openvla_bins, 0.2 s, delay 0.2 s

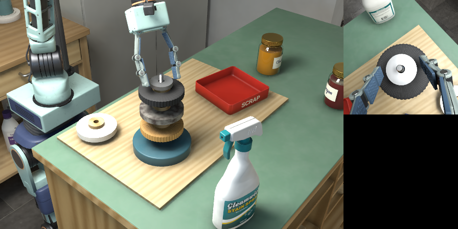R -29 -102 1131, 22 96 15, -89 26 -36, 77. Base. Camera 842, 0 -80 -59

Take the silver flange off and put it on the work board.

128 128 128 128 128 128 99 128 128 128
